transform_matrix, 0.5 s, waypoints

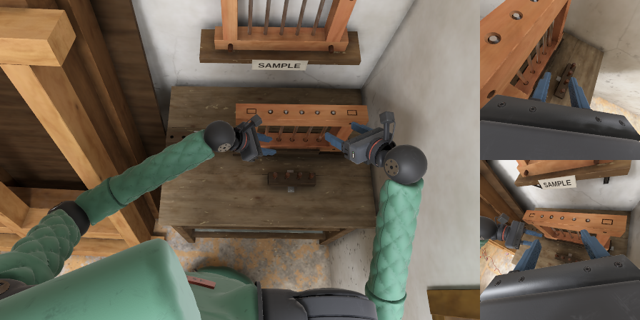R 549 -389 422, 66 44 -61, 45 -88 -15, 78. L 578 -208 250, 16 -73 -67, -97 -25 4, 36. Base. Camera 141 -118 1271, 35 0 -94, 2 -100 0
right matrix: 0.602 0.448 0.661 0.549 0.173 -0.882 0.439 -0.389 0.779 -0.150 -0.608 0.422; gripper: 0.078
left matrix: 0.196 -0.967 0.160 0.578 -0.639 -0.250 -0.727 -0.208 0.743 0.040 -0.668 0.250; gripper: 0.036
base: 0.000 0.000 0.000

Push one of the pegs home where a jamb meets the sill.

right matrix: 0.602 0.447 0.661 0.549 0.173 -0.882 0.439 -0.390 0.779 -0.150 -0.608 0.421
left matrix: 0.000 -1.000 0.004 0.540 -0.662 -0.003 -0.750 -0.225 0.750 -0.003 -0.662 0.116
base: 0.000 0.000 0.001
